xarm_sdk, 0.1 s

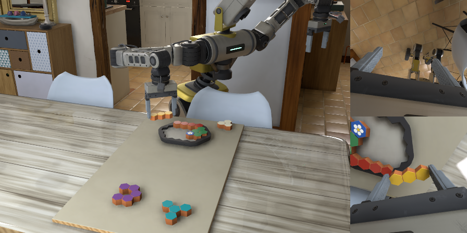R 221 -501 90, 0 0 -100, -37 -93 0, 85. L 352 265 249, 0 0 -100, 0 -100 0, 110. Base. Camera 1271 -1246 645, -72 56 -40, 61 79 -1
right.set_servo_cartesian([221.3, -501.1, 89.9, -179.9, 0.1, -21.8])
right.set_gripper_position(657)
left.set_servo_cartesian([351.8, 264.8, 248.7, -180.0, 0.0, 0.1])
left.set_gripper_position(850)
base.move(0.0, 0.0, 0.0)

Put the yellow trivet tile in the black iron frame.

right.set_servo_cartesian([275.3, -500.0, 91.9, -179.9, 0.1, -35.8])
right.set_gripper_position(580)
left.set_servo_cartesian([351.8, 264.8, 249.0, -180.0, 0.0, 0.1])
